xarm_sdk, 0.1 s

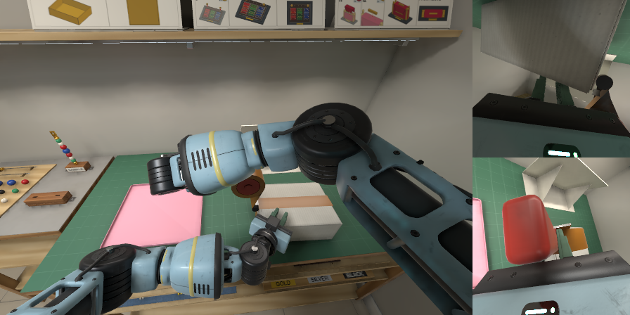R 531 12 253, 62 -55 -56, 0 -71 70, 22. L 461 -172 117, 78 -57 -27, 59 81 -1, 20. Base. Camera 132 -4 628, 78 -5 -62, -6 -100 0
right.set_servo_cartesian([531.2, 12.1, 253.1, 128.5, -25.9, 29.0])
right.set_gripper_position(170)
left.set_servo_cartesian([461.3, -172.5, 117.1, -177.6, 74.4, 146.3])
left.set_gripper_position(154)
base.move(0.0, 0.0, 0.0)

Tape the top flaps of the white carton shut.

right.set_servo_cartesian([532.2, 7.1, 252.1, 126.1, -24.4, 29.7])
right.set_gripper_position(1)
left.set_servo_cartesian([461.1, -171.5, 108.3, -177.2, 72.9, 146.8])
base.move(-0.1, 0.0, 0.0)
